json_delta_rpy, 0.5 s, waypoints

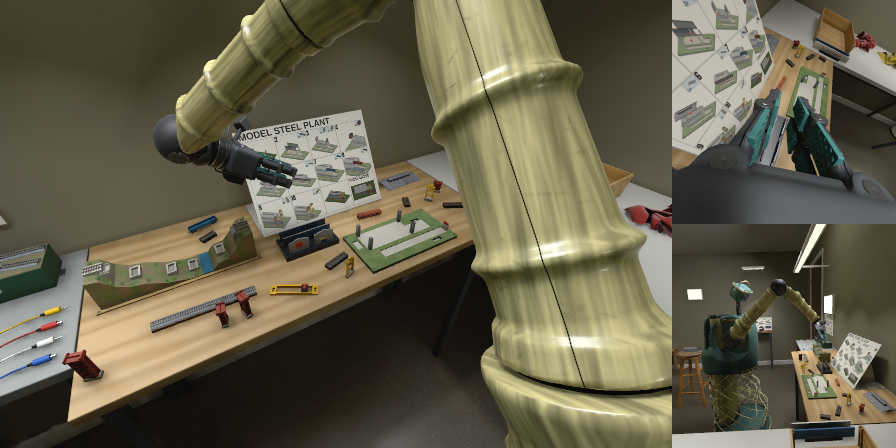R 767 -158 230, 16 -82 -55, -97 -23 6, 20. Base. Head -22 38. Camera 131 -33 574, 73 -30 -61, -38 -93 0

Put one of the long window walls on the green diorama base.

{"arm": {"position": {"x": 29.1, "y": -46.3, "z": -72.9}, "rotation": {"roll": 5.7, "pitch": -2.1, "yaw": -6.5}}}
